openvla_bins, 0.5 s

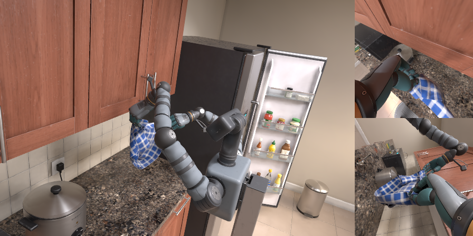R -54 69 1402, -85 52 12, -21 -13 -97, 0, tips 15 42 124, 22 49 125, 5 48 126, -12 47 121, -27 49 109. L -193 12 1235, -17 65 74, 89 -22 40, 0, tips 15 -35 124, 21 -50 125, 3 -49 126, -12 -47 122, -28 -49 109. Camera 1886, 14 -93 -35

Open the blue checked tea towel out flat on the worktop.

143 91 133 96 127 115 0 128 128 128 128 128 128 128 128 128 128 128 128 128 128 128 128 136 135 129 125 121 0 128 128 128 128 128 128 128 128 128 128 128 128 128 128 128
